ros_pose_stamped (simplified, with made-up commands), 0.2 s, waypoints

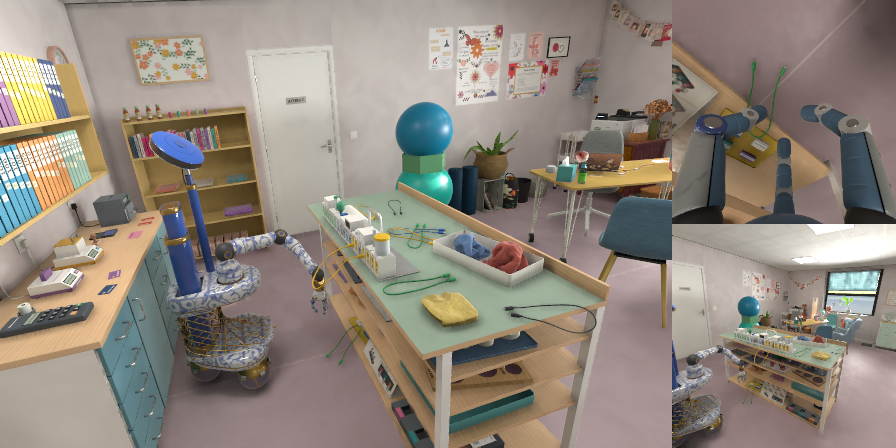R 560 -87 363, 0 0 -100, -29 96 0, 45, tips 0 -30 147, 26 15 146, -26 15 146. Base. Camera 253 -1972 1660, 21 91 -36, 96 -26 -8
pose: {position: {x: 0.5596, y: -0.0872, z: 0.3631}, orientation: {x: 0.149, y: -0.989, z: 0.000, w: 0.001}}
gripper: {position: 0.0447}
thumb: {thumb_x: 0.0000, thumb_y: -0.0304, thumb_z: 0.1467}
index: {index_x: 0.0263, index_y: 0.0151, index_z: 0.1462}
middle: {middle_x: -0.0263, middle_y: 0.0152, middle_z: 0.1464}
base: {forward: 0.0000, left: 0.0000, turn_left: 0.000}

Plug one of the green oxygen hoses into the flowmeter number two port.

pose: {position: {x: 0.5596, y: -0.0874, z: 0.3460}, orientation: {x: 0.149, y: -0.989, z: 0.001, w: 0.001}}
gripper: {position: 0.0448}
thumb: {thumb_x: 0.0000, thumb_y: -0.0305, thumb_z: 0.1467}
index: {index_x: 0.0258, index_y: 0.0150, index_z: 0.1463}
middle: {middle_x: -0.0263, middle_y: 0.0153, middle_z: 0.1463}
base: {forward: -0.0004, left: 0.0000, turn_left: 0.000}
